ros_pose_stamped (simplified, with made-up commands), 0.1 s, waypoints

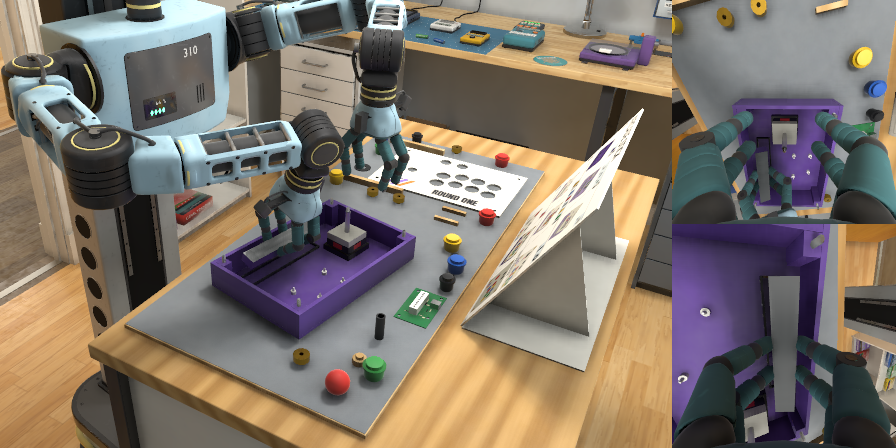R 428 -41 69, -33 1 -94, -94 4 33, 18, tips 19 -16 130, 19 18 130, -19 18 130, -19 -16 130. L 482 132 149, -1 -1 -100, 100 -4 -1, 64, tips 19 40 131, 19 -40 131, -19 -40 131, -19 40 131. Base. Camera 1082 -743 679, -52 68 -52, 78 63 3
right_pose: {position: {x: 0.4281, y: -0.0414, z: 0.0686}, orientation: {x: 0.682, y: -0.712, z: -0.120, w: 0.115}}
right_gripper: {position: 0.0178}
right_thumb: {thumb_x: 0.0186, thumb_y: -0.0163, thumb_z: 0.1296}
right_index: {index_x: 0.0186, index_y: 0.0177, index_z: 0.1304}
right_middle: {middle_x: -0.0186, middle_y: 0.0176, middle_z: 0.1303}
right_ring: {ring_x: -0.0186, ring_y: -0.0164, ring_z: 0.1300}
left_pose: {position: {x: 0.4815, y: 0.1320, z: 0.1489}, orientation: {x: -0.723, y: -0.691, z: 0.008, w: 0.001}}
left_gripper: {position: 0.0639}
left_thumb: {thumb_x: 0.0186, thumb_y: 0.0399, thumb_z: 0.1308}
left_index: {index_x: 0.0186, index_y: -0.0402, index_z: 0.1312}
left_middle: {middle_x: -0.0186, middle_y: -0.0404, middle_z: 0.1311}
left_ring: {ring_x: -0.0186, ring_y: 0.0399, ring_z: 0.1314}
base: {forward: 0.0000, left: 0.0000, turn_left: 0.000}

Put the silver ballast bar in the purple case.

right_pose: {position: {x: 0.4278, y: -0.0442, z: 0.0426}, orientation: {x: 0.682, y: -0.712, z: -0.120, w: 0.115}}
right_gripper: {position: 0.0029}
right_thumb: {thumb_x: 0.0186, thumb_y: 0.0121, thumb_z: 0.1136}
right_index: {index_x: 0.0186, index_y: -0.0259, index_z: 0.0989}
right_middle: {middle_x: -0.0186, middle_y: -0.0259, middle_z: 0.0989}
right_ring: {ring_x: -0.0186, ring_y: 0.0257, ring_z: 0.0989}
left_pose: {position: {x: 0.4820, y: 0.1321, z: 0.1491}, orientation: {x: -0.723, y: -0.691, z: 0.008, w: 0.001}}
left_gripper: {position: 0.0637}
left_thumb: {thumb_x: 0.0186, thumb_y: 0.0407, thumb_z: 0.1306}
left_index: {index_x: 0.0186, index_y: -0.0404, index_z: 0.1312}
left_middle: {middle_x: -0.0186, middle_y: -0.0405, middle_z: 0.1311}
left_ring: {ring_x: -0.0186, ring_y: 0.0398, ring_z: 0.1315}
base: {forward: 0.0002, left: -0.0004, turn_left: 0.000}
